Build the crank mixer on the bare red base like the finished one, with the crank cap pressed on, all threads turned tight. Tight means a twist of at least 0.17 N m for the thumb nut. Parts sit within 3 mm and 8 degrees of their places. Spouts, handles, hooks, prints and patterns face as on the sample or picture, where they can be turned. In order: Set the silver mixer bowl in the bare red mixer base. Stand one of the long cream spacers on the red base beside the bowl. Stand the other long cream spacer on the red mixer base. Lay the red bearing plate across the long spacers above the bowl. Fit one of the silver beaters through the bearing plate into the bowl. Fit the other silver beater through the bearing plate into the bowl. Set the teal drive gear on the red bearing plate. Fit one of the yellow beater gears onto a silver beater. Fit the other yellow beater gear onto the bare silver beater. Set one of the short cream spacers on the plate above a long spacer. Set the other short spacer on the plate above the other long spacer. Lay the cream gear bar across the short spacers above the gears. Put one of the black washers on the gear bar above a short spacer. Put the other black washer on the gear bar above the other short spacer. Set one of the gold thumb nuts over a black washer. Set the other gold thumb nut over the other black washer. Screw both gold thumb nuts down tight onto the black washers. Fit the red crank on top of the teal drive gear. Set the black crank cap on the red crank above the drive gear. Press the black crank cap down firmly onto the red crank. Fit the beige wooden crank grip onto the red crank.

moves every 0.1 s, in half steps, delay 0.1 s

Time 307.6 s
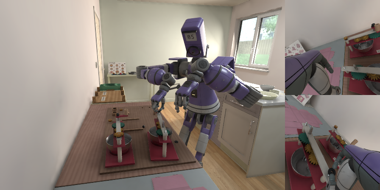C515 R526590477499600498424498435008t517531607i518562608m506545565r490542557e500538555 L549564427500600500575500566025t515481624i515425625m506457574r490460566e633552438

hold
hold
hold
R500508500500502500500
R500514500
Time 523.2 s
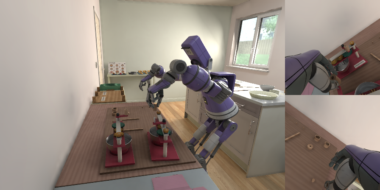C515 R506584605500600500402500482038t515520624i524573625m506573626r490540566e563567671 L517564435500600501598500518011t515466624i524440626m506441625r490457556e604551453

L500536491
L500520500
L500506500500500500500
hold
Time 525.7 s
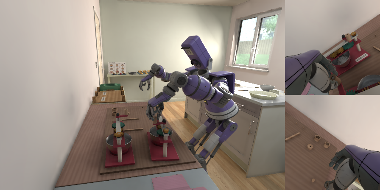C515 R506584605500600500402500482038t515520624i524573625m506573626r490540566e563567671 L517578431500600503598500517011t514466624i525442625m506440625r490457556e607557452

Lt501495499i499503499m500502499
Lt500501500i501500500m500499500
Lt500501500i501499500m500499500
Lt500502500i500499500m500498500
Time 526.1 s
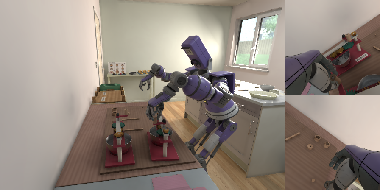C515 R506584605500600500402500482038t515520624i524573625m506573626r490540566e563567671 L517578431500600503598500517014t515468625i525440626m505439625r490457556e607557452

Lt500502500i499498500m500498500
Lt500505500i500493500m500494500r500501502
Lt500507500i499490500m500492500r500501505
Li499493500m501494500r500503506
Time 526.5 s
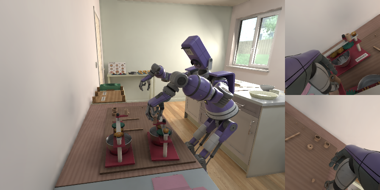C515 R506584605500600500402500482038t515520624i524573625m506573626r490540566e563567671 L517578431500600503598500517025t514473625i525433626m505433625r490458558e607557452

Lr500502506
Lr500501505
hold
Lr500500502
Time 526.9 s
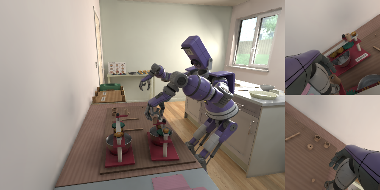C515 R506584605500600500402500482038t515520624i524573625m506573626r490540566e563567671 L517578431500600503598500517031t514476625i524430626m506430625r490460565e607557452

hold
hold
L500478500t501505500i500495500m500495500
L503454499t501511500i500490500m500490500
L514436498t500514500i500487500m500487500
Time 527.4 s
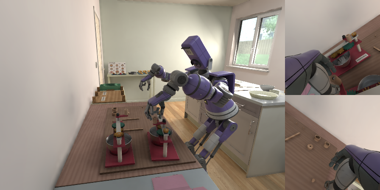C515 R506584605500600500402500482038t515520624i524573625m506573626r490540566e563567671 L517574431500600503598500518041t515481625i524425626m506425625r490460566e606555452

L534436494t500510500
L563448489
L588462483
L598472481e585496473
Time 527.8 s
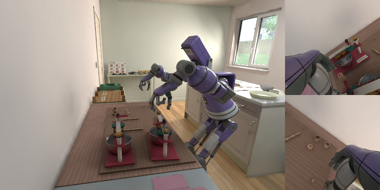C515 R506584605500600499402500482038t515520624i524573625m506573626r490540566e563567671 L529563429500600502598500517060t515491625i524416626m506416625r490460566e613553450

L598474481
L580480488
L555486492
L529492496
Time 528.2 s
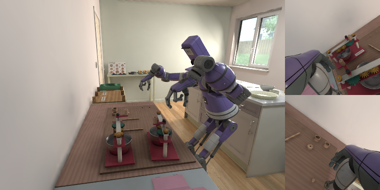C515 R506584605500600499402500482038t515520624i524573625m506573626r490540566e563567671 L544559426499600502598500518060t515491625i524416626m506416625r490460566e625552447

hold
hold
hold
hold
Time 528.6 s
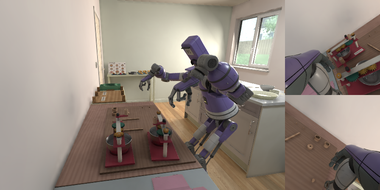C515 R506584605500600500402500482038t515520624i524573625m506573626r490540566e563567671 L547558426500600503598500517060t515491625i524416626m506416625r490460566e628552446

hold
hold
hold
hold
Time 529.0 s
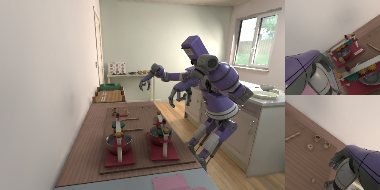C515 R506584605500600500402500482038t515520624i524573625m506573626r490540566e563567671 L547558426500600503598500517060t515491625i524416626m506416625r490460566e628552446

hold
hold
hold
hold
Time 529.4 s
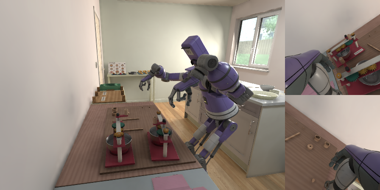C515 R506584605500600500402500482038t515520624i524573625m506573626r490540566e563567671 L547558426500600503598500517060t515491625i524416626m506416625r490460566e628552446

done
